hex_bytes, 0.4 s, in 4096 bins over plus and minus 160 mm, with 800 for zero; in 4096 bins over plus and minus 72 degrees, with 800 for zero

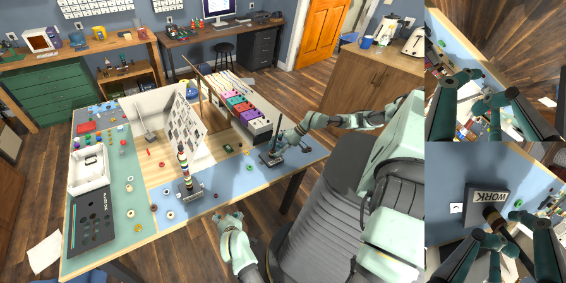R 292 790 719, -64 77 -8, -75 -64 -16, 49, tips 0 29 102, 30 17 147, -31 17 147. L 19 791 349, -6 76 65, 7 65 -75, 50, tips 0 -29 103, 31 -17 147, -31 -18 146. Base. Camera 857, -4 70 71, 100 5 0

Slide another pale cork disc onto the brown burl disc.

80177274B800800800A418008008008008008008008008006F57CB8268007E67DEA57800800800800800800800800800800800800
